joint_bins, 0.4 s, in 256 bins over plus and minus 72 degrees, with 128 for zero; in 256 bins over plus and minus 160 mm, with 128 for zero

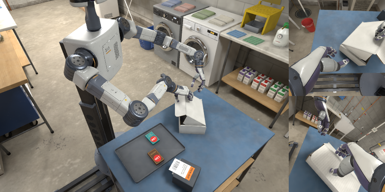R joints 61 9 -94 91 17 -57 67, 513 142 968, 15 9 -98, 81 55 18, 58, tips 15 10 125, 21 83 125, 4 83 126, -12 84 122, -27 86 109. L joints 42 50 -51 63 95 -64 -5, 547 342 926, -44 -41 -80, -90 26 36, 47, tips 53 -40 120, 23 -104 123, 4 -100 128, -13 -88 123, -29 -82 109. Torso joints 862. Base. Camera 651 -788 1860, -30 67 -68, 93 36 -5

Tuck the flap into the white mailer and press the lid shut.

128 128 128 128 128 128 128 152 128 128 128 128 128 128 128 128 128 128 128 128 128 128 128 128 128 128 128 128 128 128 68 120 98 105 129 116 118 128 108 116 126 102 113 123 106 115 128 128 128 128
